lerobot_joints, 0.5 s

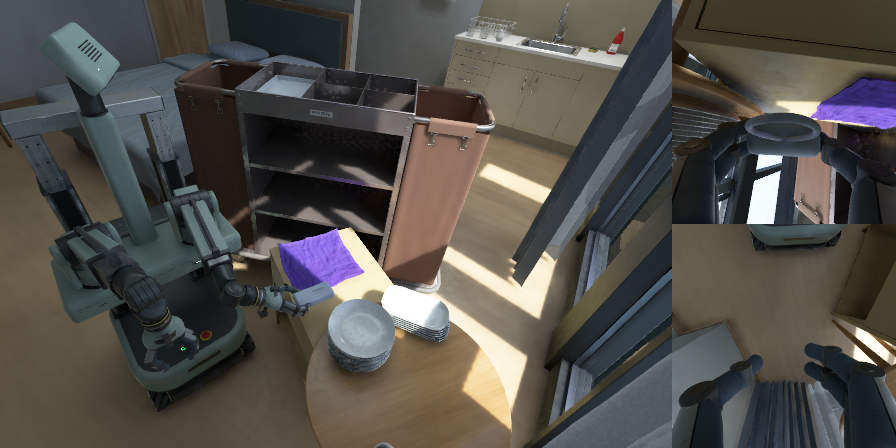R joints -9 111 104 0 -105 -81, 561 -91 749, 10 1 -99, 0 100 1, 45, tips 0 -32 145, 12 30 147, -12 30 147. L joints -8 84 6 -62 -77 6, 540 314 646, 29 83 -47, -96 28 -9, 59, tips 0 39 145, 12 -38 146, -12 -37 146. Torso joints 298. Camera 1126 -104 1594, -56 52 -64, 65 76 6
{"right_j1.pos": -8.8, "right_j2.pos": 110.6, "right_j3.pos": 104.5, "right_j4.pos": -0.1, "right_j5.pos": -104.6, "right_j6.pos": -81.4, "right_grip.pos": 35, "right_thumb_x.pos": 0.0, "right_thumb_y.pos": -31.6, "right_thumb_z.pos": 145.5, "right_index_x.pos": 11.5, "right_index_y.pos": 30.4, "right_index_z.pos": 146.7, "right_middle_x.pos": -11.5, "right_middle_y.pos": 30.0, "right_middle_z.pos": 146.7, "left_j1.pos": -8.1, "left_j2.pos": 83.9, "left_j3.pos": 5.9, "left_j4.pos": -62.5, "left_j5.pos": -77.3, "left_j6.pos": 6.1, "left_grip.pos": 47, "left_thumb_x.pos": 0.0, "left_thumb_y.pos": 39.0, "left_thumb_z.pos": 145.0, "left_index_x.pos": 11.5, "left_index_y.pos": -38.0, "left_index_z.pos": 146.5, "left_middle_x.pos": -11.5, "left_middle_y.pos": -37.2, "left_middle_z.pos": 145.9, "t1.pos": 297.6}

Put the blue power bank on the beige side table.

{"right_j1.pos": -8.8, "right_j2.pos": 110.6, "right_j3.pos": 104.3, "right_j4.pos": 0.0, "right_j5.pos": -104.6, "right_j6.pos": -81.4, "right_grip.pos": 35, "right_thumb_x.pos": 0.0, "right_thumb_y.pos": -31.7, "right_thumb_z.pos": 145.9, "right_index_x.pos": 11.5, "right_index_y.pos": 30.7, "right_index_z.pos": 146.7, "right_middle_x.pos": -11.5, "right_middle_y.pos": 29.8, "right_middle_z.pos": 146.8, "left_j1.pos": -12.0, "left_j2.pos": 74.9, "left_j3.pos": 14.2, "left_j4.pos": -65.2, "left_j5.pos": -78.4, "left_j6.pos": 11.3, "left_grip.pos": 35, "left_thumb_x.pos": 0.0, "left_thumb_y.pos": 5.9, "left_thumb_z.pos": 135.2, "left_index_x.pos": 11.5, "left_index_y.pos": -10.7, "left_index_z.pos": 140.4, "left_middle_x.pos": -11.5, "left_middle_y.pos": -10.5, "left_middle_z.pos": 138.8, "t1.pos": 297.7}
